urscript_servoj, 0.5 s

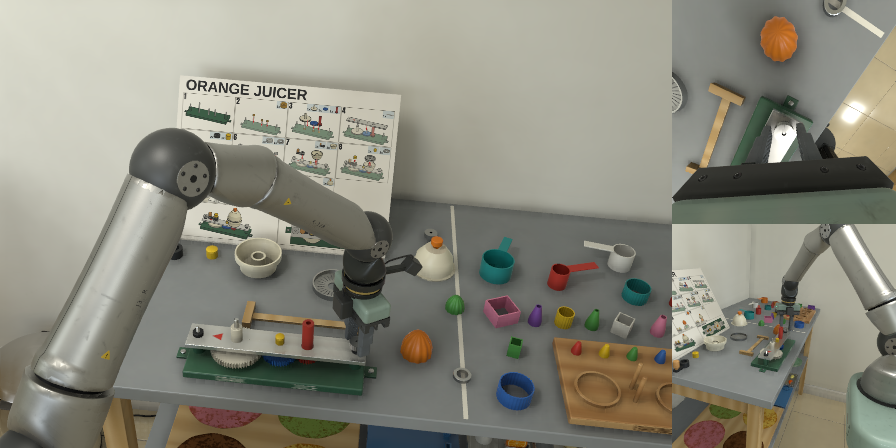R joints 24 37 -24 97 18 50 3, 450 -356 76, 0 0 -100, -85 -53 0, 34. Torso joints 532. Base. Camera -473 -351 990, 81 4 -59, 9 -99 5
servoj([0.4150, 0.6475, -0.4118, 1.6914, 0.3220, 0.8663, 0.0535])
rq_move(176)
set_torso([0.532])
set_base([0.000, 0.000, 0.0000])

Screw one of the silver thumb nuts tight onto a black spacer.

servoj([0.6213, 0.6151, -0.1292, 1.6909, 0.1039, 0.8394, -0.9139])
